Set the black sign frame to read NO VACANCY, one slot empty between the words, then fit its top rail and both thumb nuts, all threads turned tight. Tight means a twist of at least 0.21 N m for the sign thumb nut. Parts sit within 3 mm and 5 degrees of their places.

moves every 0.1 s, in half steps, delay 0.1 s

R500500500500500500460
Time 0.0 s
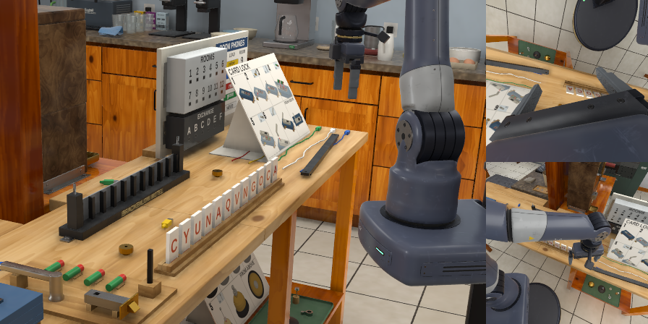C517 R569585700500600501516501401110e591498623

R497502493500502500460
R492504481500504500460
R484510460500506500460
R478516437500512500460
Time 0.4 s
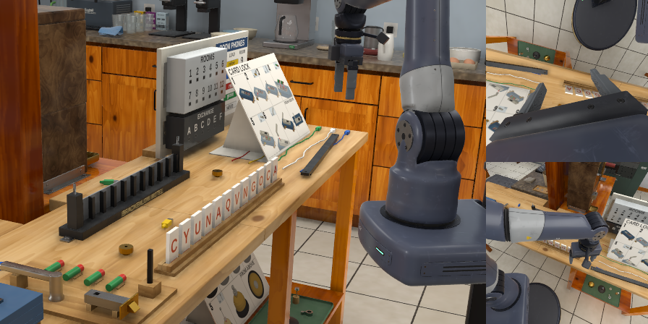C517 R567586695500600500514500401081e591498621

R471522420500516500460
R467524411500518500460
R466524409500518500464
R466526407498518500500
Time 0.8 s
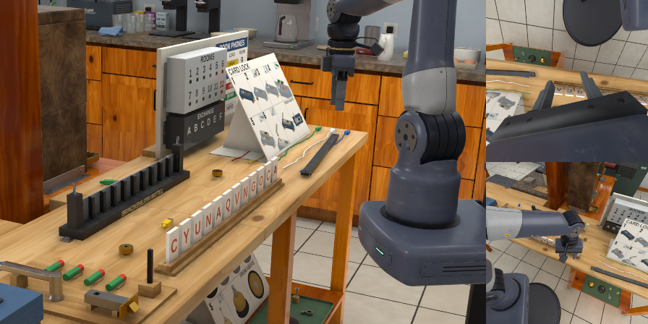C517 R560592677500600501501501400045e594496609

R467524411498516500500
R468522419498514500500
R475518435498512500500
R484512458498510500500
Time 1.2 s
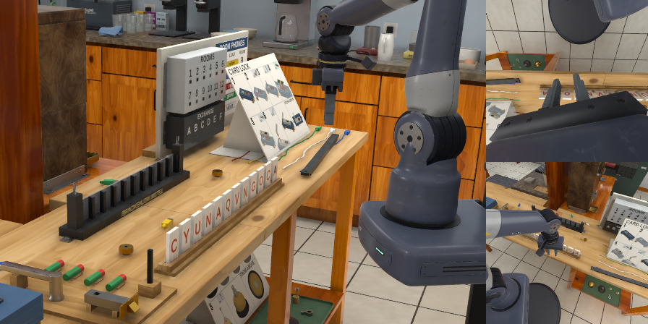C517 R554597659501600500489500401027e597496602

R490506478
hold
R500500498
hold
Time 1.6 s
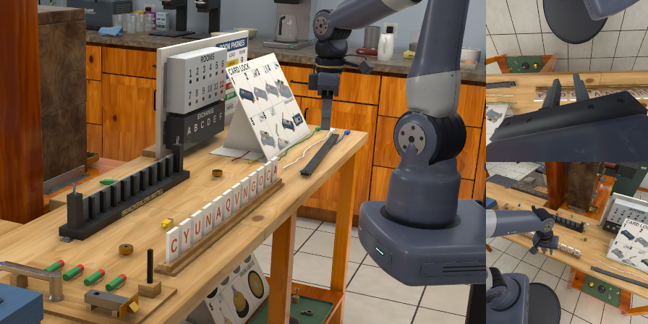C517 R552598656500600500487500401027e598496601

hold
B501499496
B504498486
B509495472
B513493459
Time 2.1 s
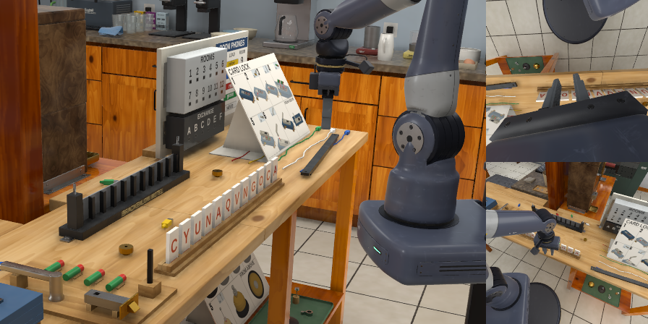C517 R553598659500600500483500401027e596496603

B516491448
B519489438
B521487432
B521486429
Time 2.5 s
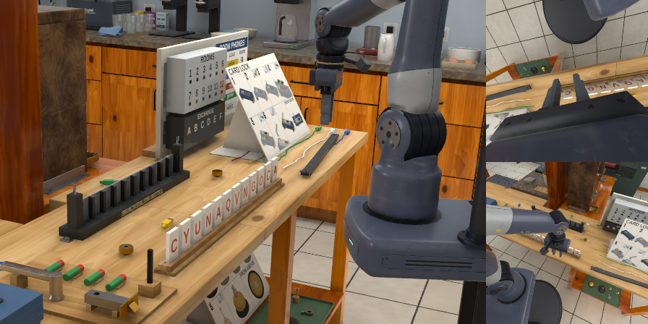C517 R555598673500600500465500406027e587496609

B521486428
B522487428
B521488432
B518489441
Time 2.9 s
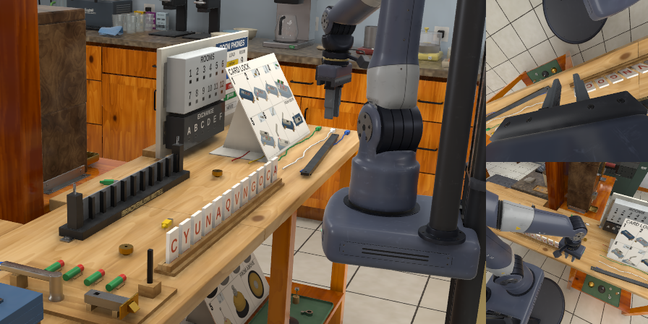C517 R561598688500600499446500416027e578496619

B515491450
B511493462
R500500500502500500500 B507496476
R502500500 B503498489
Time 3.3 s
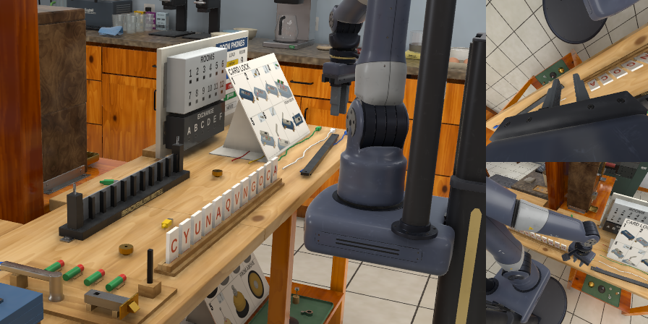C517 R566598696500600500436500423027e575496625

hold
hold
hold
hold
R496500499500496500500
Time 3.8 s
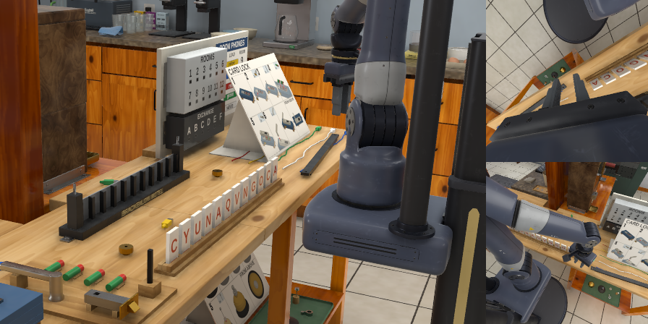C517 R566598696500600500436500423027e575496625

R491500494500490500500
R486500488500480500500
R479500486500472500500
R474498483500468500500
